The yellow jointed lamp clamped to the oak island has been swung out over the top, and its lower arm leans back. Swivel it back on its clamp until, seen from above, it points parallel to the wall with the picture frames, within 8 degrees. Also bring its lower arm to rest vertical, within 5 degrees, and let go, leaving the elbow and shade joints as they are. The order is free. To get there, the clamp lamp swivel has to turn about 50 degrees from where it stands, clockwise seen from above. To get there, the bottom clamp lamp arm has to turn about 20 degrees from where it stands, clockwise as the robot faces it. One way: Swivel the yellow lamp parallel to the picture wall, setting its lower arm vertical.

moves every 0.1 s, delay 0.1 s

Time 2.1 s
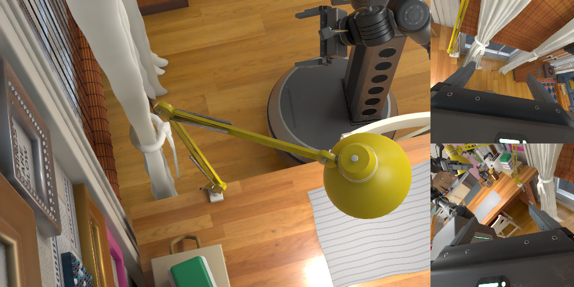C565 R515867603500551414409535521110e484859709 L534871495425562525503465594110e636870472

hold
L495504498499499500500
L487510496497496499500
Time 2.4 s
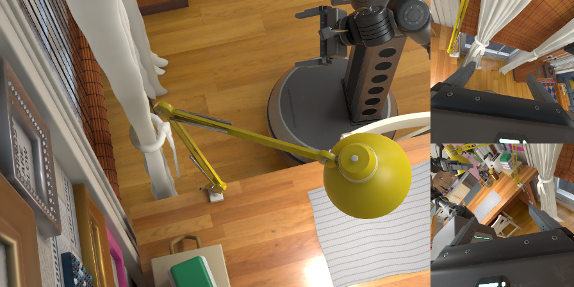C565 R515867603500551414409535521110e484859709 L534872495425562525503465594110e636870472

L477518492495493498500
L468525488494491497500
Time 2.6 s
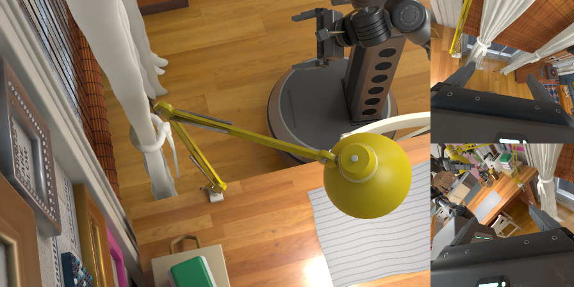C565 R515867603500551414409535521110e484859709 L531874494425563521499468595110e635869471

L461531485492489496500
L456535482491487496500
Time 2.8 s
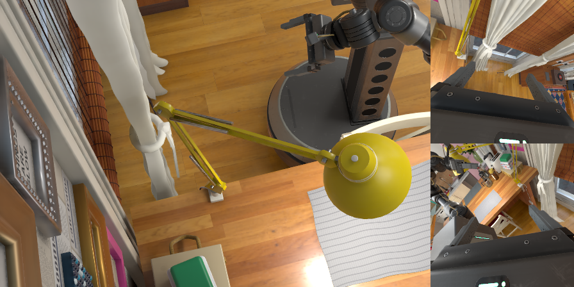C565 R515867603500551414409535521110e484859709 L524879491426565514493472596110e631866470

L455535481490486496500
L457534481490486496500
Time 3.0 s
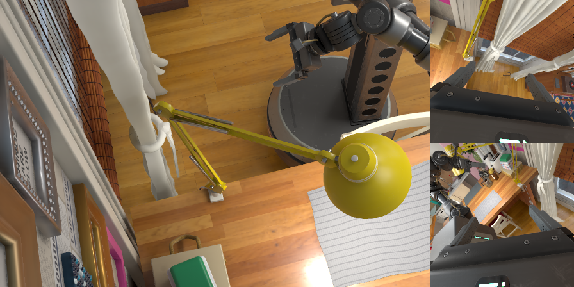C565 R515867603500551414409535521110e484859709 L516886487427568503483478596110e624862467

L460532482489486496500
L462530483489487497500
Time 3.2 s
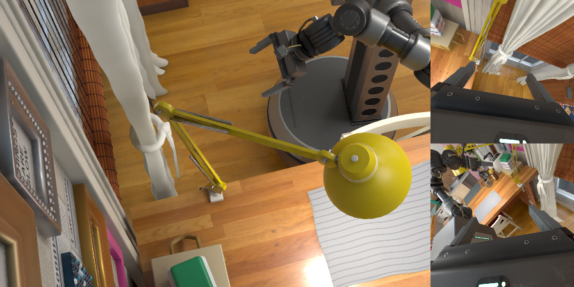C565 R514867603500551414409535521110e484859709 L507893483430571492473485595110e614856465

L463529483490486497500e444454514
L463529483490486496500e437452522
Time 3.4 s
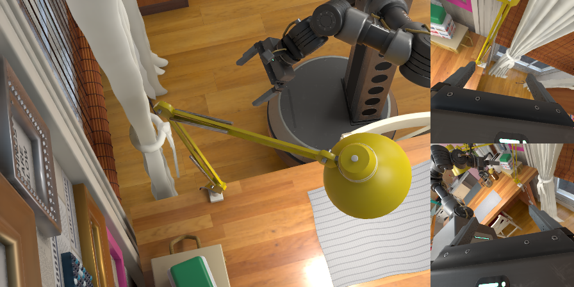C565 R515867603500551414409535521110e484859709 L500899479433572480465493593110e604848466

L462529482489485496500
L461530482488485496500
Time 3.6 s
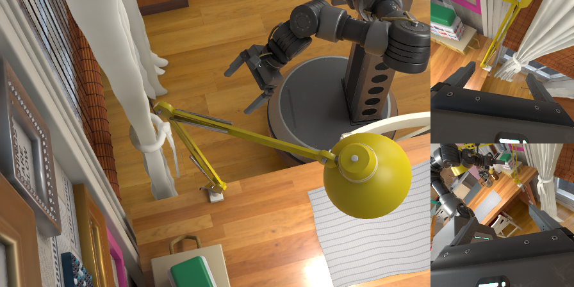C565 R515867603500551414409535521110e484859709 L494905475438572469455500589110e592839469

L462529483488484496500e412478533
L463528484488484495500e411494531
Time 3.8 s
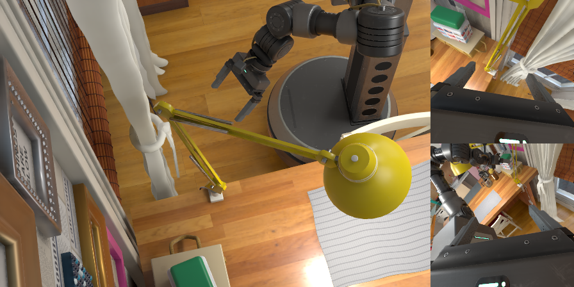C565 R515867603500551414409535521110e484859709 L486910471445571457446509584110e576832474

L466526486488484495500e416509528
L469523488489485496500e425519525
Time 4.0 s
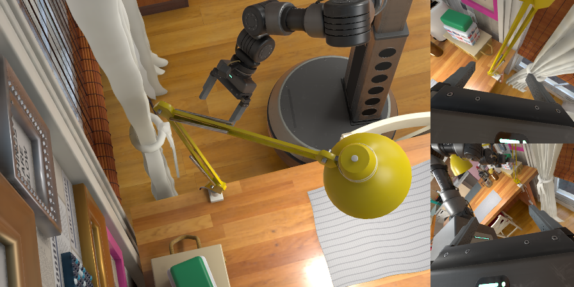C565 R514867603500551414409535521110e484859709 L479916468453570446438517577110e559830480

L474519490490487497500e437524522
L480514492492489497500e452520520
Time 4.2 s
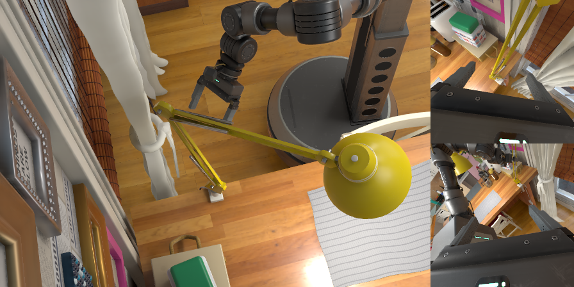C565 R514867603500551414409535521110e484859709 L473920465461567437432524569110e543833484

L486510495494492498500
L493505498496496499500
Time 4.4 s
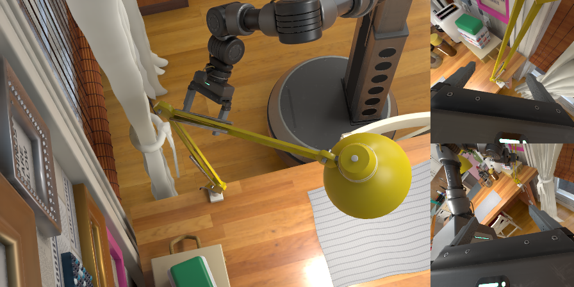C565 R514867603500551414409535521110e484859709 L470923464467565431428529562110e533838487

L498502500
hold
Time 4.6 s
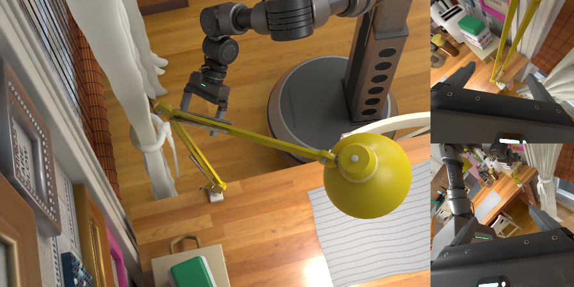C565 R514867603500551414409535521110e484859709 L468924463469563429426531560110e528839490

hold
hold
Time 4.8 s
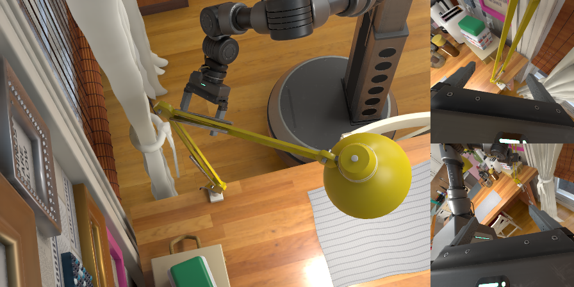C565 R515867603500551414409535521110e484859709 L469924463469563429426531560110e528839491

L497506490500499500460
L494512481500499500460
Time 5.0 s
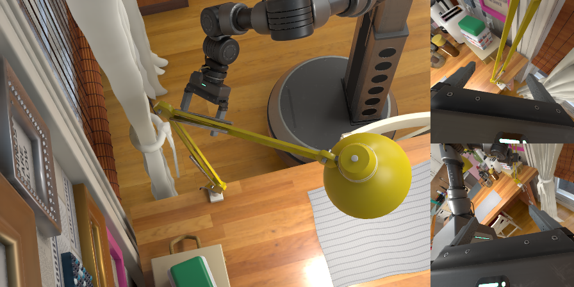C565 R515867603500551414409535521110e484859709 L469924463469563429426531560110e528839491

L492518471500499499460
L491520468500500499463
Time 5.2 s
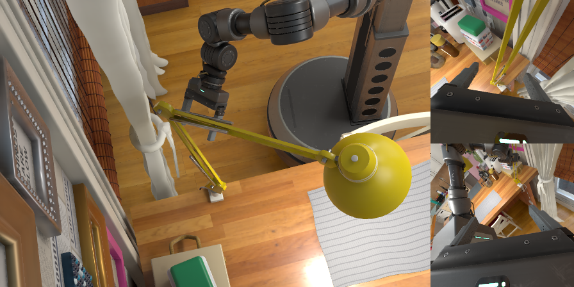C565 R514867603500551414409535521110e484859709 L467927459470563428426532559090e527841489

L492519470
L493514477e502519484
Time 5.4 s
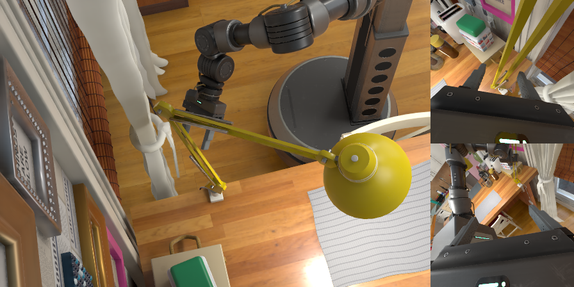C565 R514867603500551414409535521110e484859709 L466931452471563428426532559061e527845486

L497508488
L499502496
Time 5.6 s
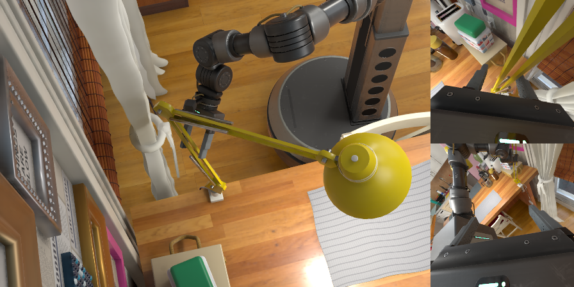C565 R514867603500551414409535521110e484859709 L465934448470563429426532559060e528848483

hold
hold
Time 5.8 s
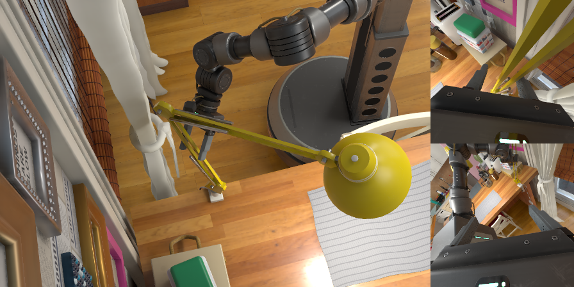C565 R514867603500551414409535521110e484859709 L465934448470563429426532559060e528850482

hold
L500499500500500500460
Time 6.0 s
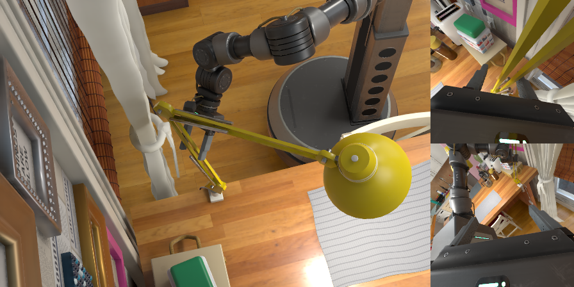C565 R514867603500551414409535521110e484859709 L465934448470563429426532559060e528850482

L501499500500500500460
L501499499499500500460
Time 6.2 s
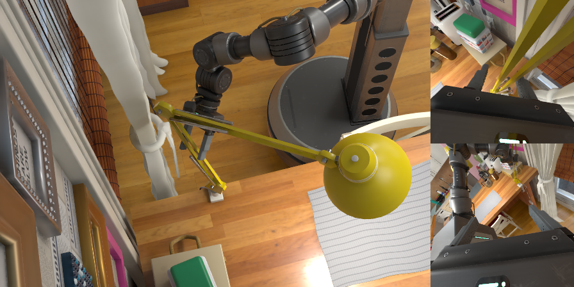C565 R514867603500551414409535521110e484859709 L464934448470564429426532560051e528850482

L503498498499499501460
L503498497499500501490
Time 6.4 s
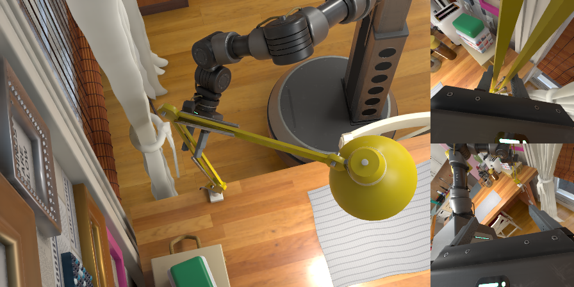C565 R514867603500551414409536521110e484859709 L464934448470564429426532560036e528850482

L503498498499500500490
L502498498499501500490
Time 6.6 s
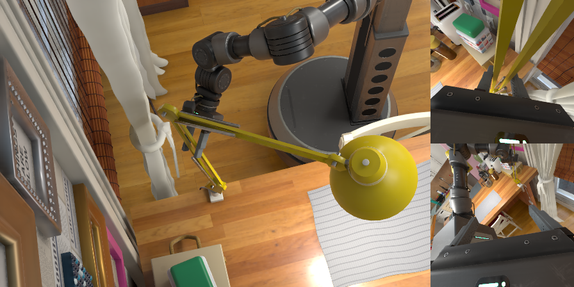C565 R514867603500551414409535521110e484859709 L464934448470563429426532560036e528850482

L502498499499502500500
L503498501500505500500
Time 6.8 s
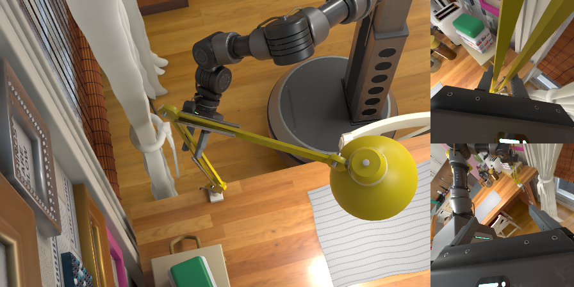C565 R514867603500551414409536521110e484859709 L464934448470563429426532560036e528850482

L505498502500509501500
L507498503500513501500
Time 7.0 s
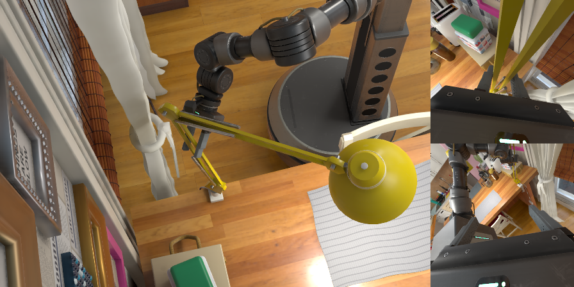C565 R514867603500551414409536521110e484859709 L464934449467563430429532562036e529850481

L509497503501515502500
L511497502502516502500
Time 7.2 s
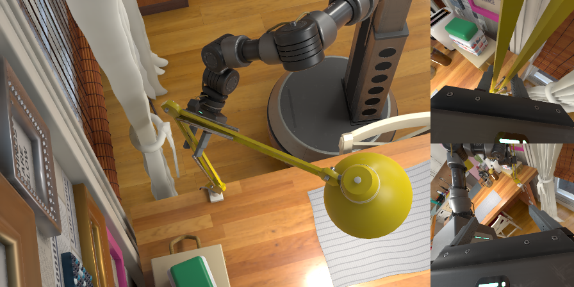C565 R514867603500551414409536521110e484859709 L465934450459563434435531570036e534849478

L512497500503516503500
L512496499503515503500
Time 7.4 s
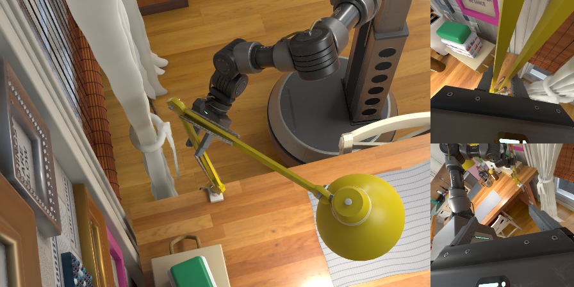C565 R514867603500551414409536521110e484859709 L466934451451564441444529578036e542850472

L512496497503514504500
L512496496503513504500
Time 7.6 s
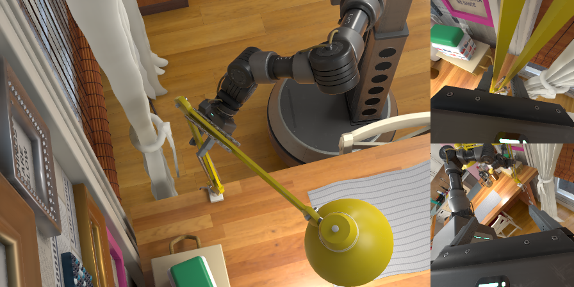C565 R514867603500551414409536521110e484859709 L468934451443565449454526585036e553854465

L513495495504514505500
L513495493505513505500e555552476
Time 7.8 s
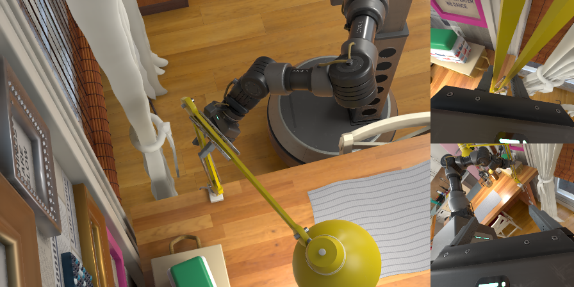C565 R514867603500551414409536521110e484859709 L469934450437565458463523590036e564860460

L513495491505512505500e550563481
L512494489506511506500
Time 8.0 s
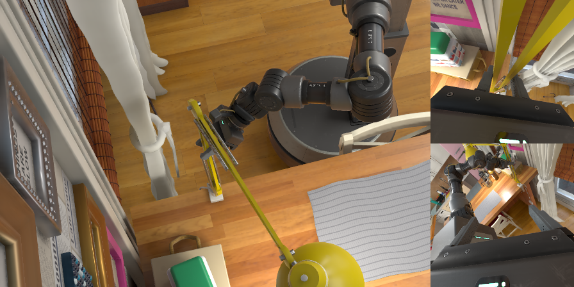C565 R514868603500551414409536521110e484859709 L471933449431565469474518595036e576869455

L511494489507511506500e527594494
L509495489507510506500e513584501
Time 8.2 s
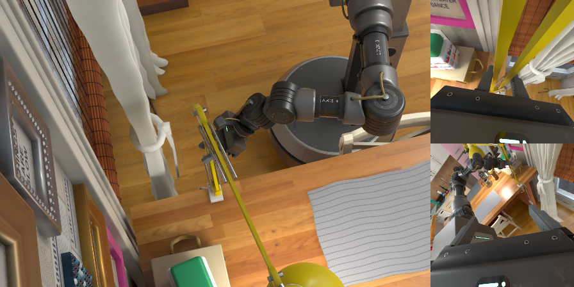C565 R513868603500551414409536521110e485859709 L472933447427566479483512598036e584883453

L509495488508508506500
R506499503 L509495489508505506500
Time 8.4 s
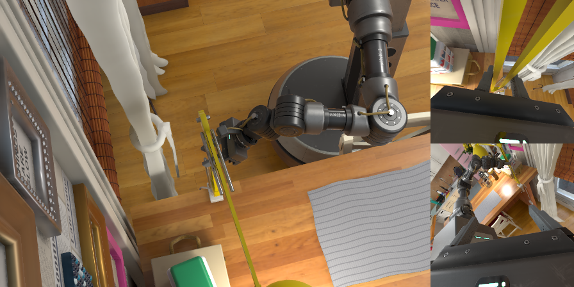C565 R513867602500551414409536521110e484859709 L473933444425565489492507599036e587897453

L509495490507503505500
L509495493505501504500
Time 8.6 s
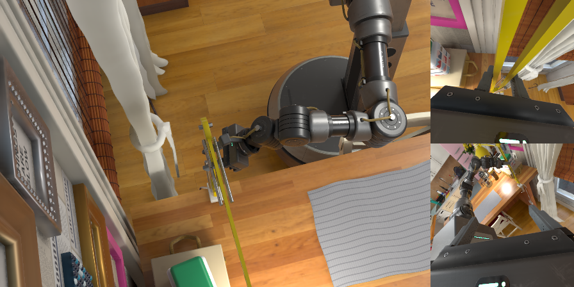C565 R513868603500551414409536521110e484859709 L474933442423563495495501600036e587904453

hold
L507494501
